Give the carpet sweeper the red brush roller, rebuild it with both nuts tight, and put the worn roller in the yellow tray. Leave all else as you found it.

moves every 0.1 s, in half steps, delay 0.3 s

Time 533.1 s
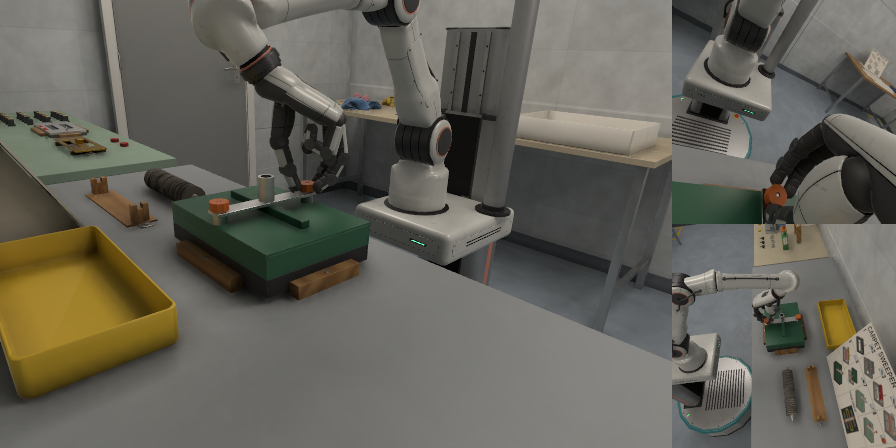C521 R489553439500600501595500532019t521545676i533588678m509584678r486561579l469559572e526475502

R499496506500488500500t500498500
R501496504500460500500t500498500i500502500m500502500
R500498503500432500500t500498500i500502500m500502500
R501500502501416502500t500495500i500506500m500507500r500499502l500499502
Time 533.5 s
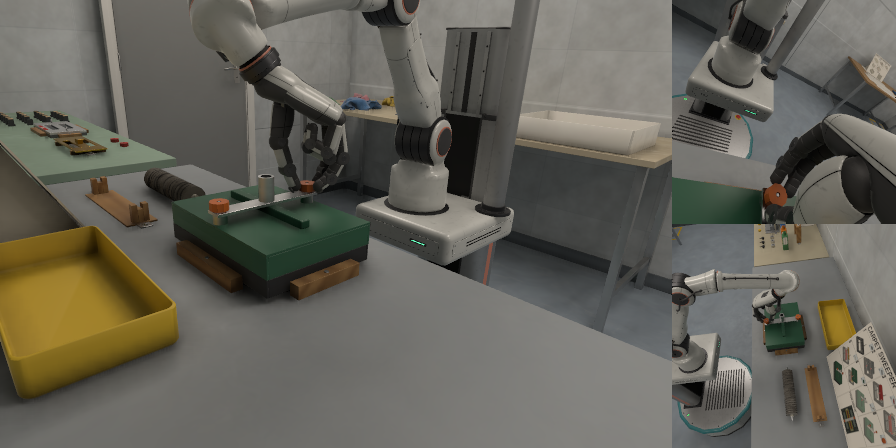C521 R489553440501600500594499535021t521544677i534589678m509584678r486561579l469559572e526475501

R504500502501404502500t500492500i500509500m500514499
R504498502501396502500i500506500m500513499r500497508l500499506
R503498503503392503500i500502500m500505500r500498506l502496506
R501498504503390503500r500496506l501498507
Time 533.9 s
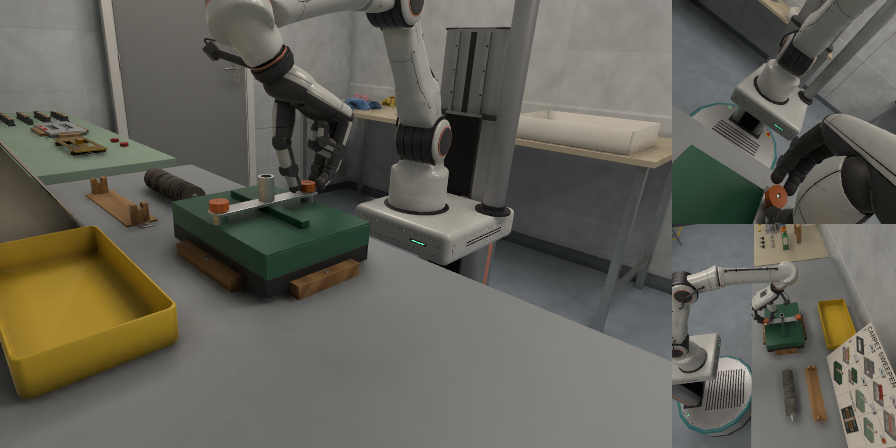C521 R489553440501600499569500572029t521541677i534593678m509589678r486561580l469559572e528476498

R502498506503388503500r500498505l501499506
R502496506501388502500m500499500
R501496504501388502500r500500503
R501498504500392503500r500501502l500500501
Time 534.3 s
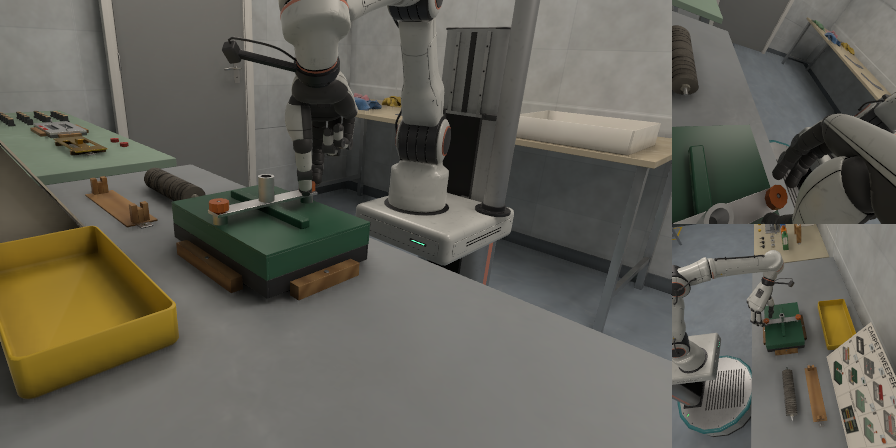C521 R490553440501600499495501600043t521535677i534598678m509599678r486557588l470555580e539471501

R501498504497392503500r500501502
R501496504497394503500
R501496504497396503500
R501498504498400501500
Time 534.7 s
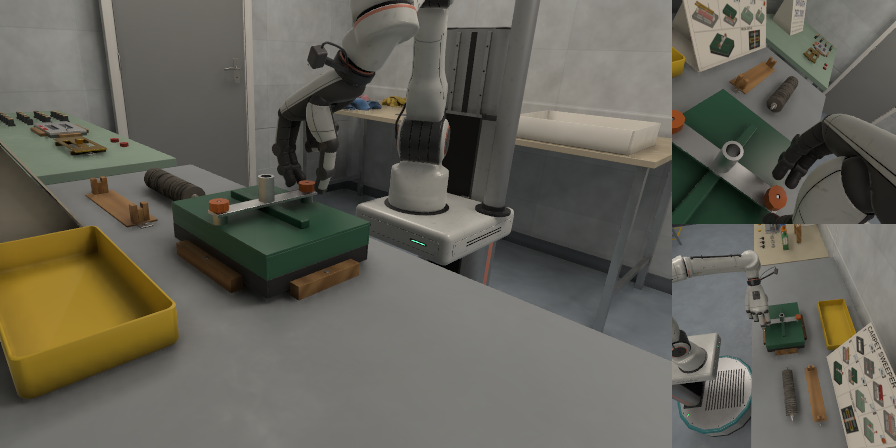C521 R489553441501600500422501563043t521534677i534598678m509599678r486556592l470556584e550463519

R500498503497416503500
R500496503496436501500
R500498503496444501500
R498498501496446501500
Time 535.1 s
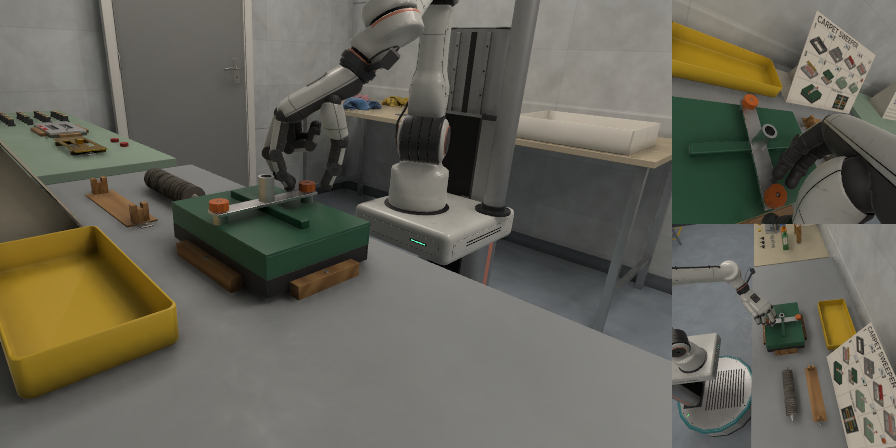C521 R489553441501600501401502489043t521534677i534598678m509599678r486557593l469556584e558461542

R498498501497452500500
R498498501497458500500
R498498501497460500500
R497498503497460500500
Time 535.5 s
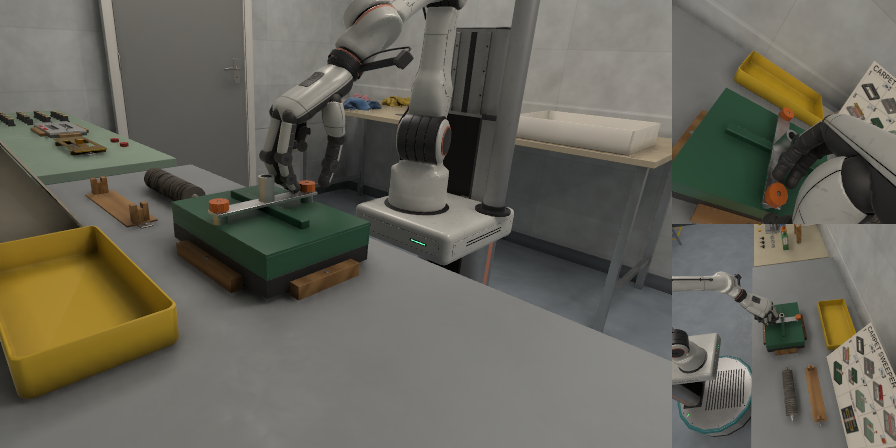C521 R489553441501600501416501445043t521534677i534598678m509598678r486557593l469556584e564463550

R497498503497460500500
R498498501497460500500
R498498501499460498500
R497500500499458498500
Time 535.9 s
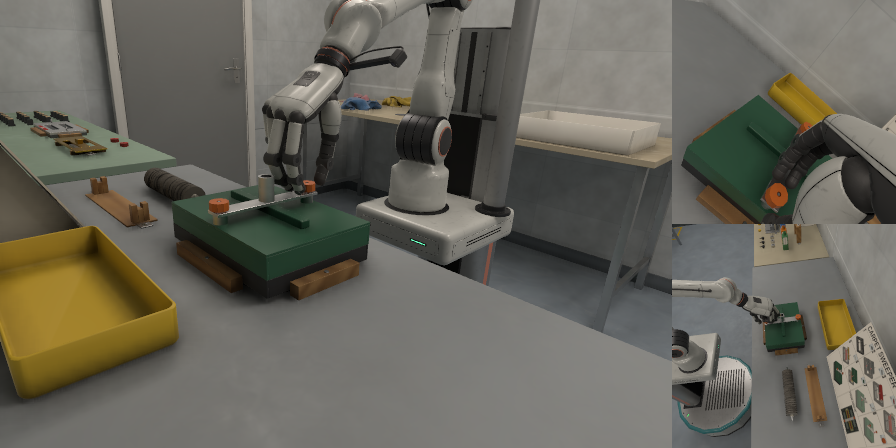C521 R489553441501600501438501421043t521534677i534598678m509598678r486557593l469556584e566463550

R499500498499456498500
R499498498497458497500
R497498500497454497500
R498500501499444498500
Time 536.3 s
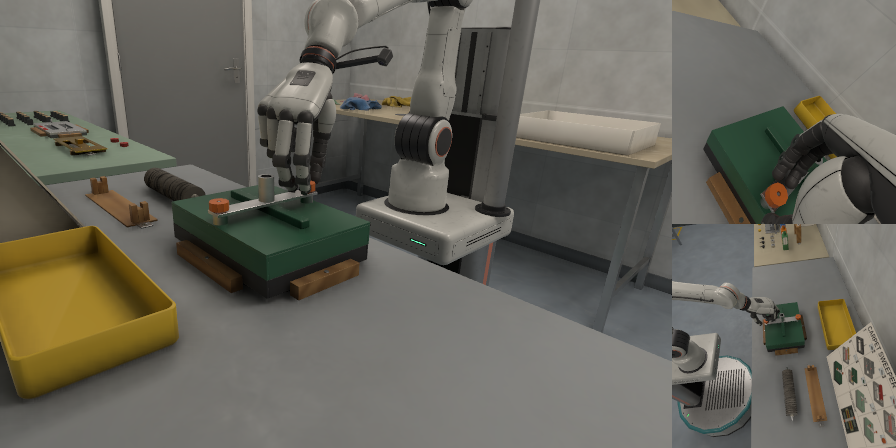C521 R489553441500600500466500406043t521534677i534598678m509598678r486557593l469556584e565462546

R500500500500438497500
R499500498500434497500
R499502498500424497500
R497502500502414499500
